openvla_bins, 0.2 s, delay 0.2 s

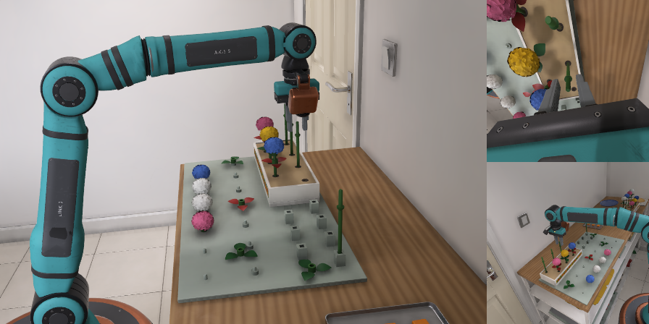R 144 -97 1277, 6 92 39, 99 -10 7, 30. Camera 595, -7 -92 -39

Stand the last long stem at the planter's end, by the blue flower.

127 114 121 128 128 128 69
